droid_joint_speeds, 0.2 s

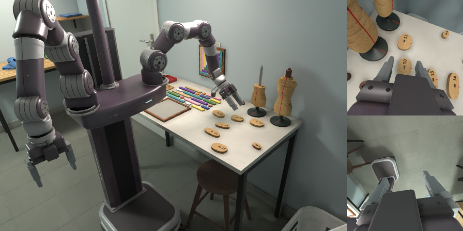R joints 41 16 13 119 0 32 -41, 307 -400 1006, 0 0 -100, 0 -100 0, 94. L joints 80 46 37 82 -88 -42 22, 279 583 847, 69 9 -72, 15 -99 1, 60. Torso joints 744. Base. Camera 1003 -499 1514, -67 56 -49, 67 74 -6

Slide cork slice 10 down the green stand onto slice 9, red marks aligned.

[0.00, 0.00, 0.00, 0.00, 0.00, 0.00, 0.00, 0.00, -0.12, 0.03, 0.16, -0.06, 0.33, 0.14, -0.26, 0.36, 0.000, 0.000, 0.000, 0.00]
